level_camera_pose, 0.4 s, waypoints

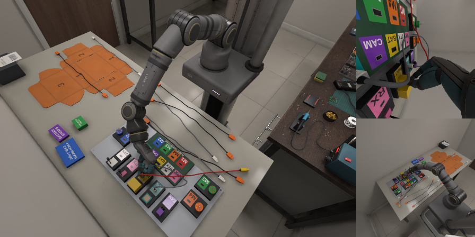R -90 637 211, -32 73 -61, 81 -13 -58, 0, tips 13 31 105, 14 44 106, 5 36 62. Base. Camera 696, 4 82 58, 100 -5 0
R478659303468573439581487442000t500500500i500500500m500500500 B500500500

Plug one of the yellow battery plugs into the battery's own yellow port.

R478661303470573439581486443000t502527489i504477488m500500496
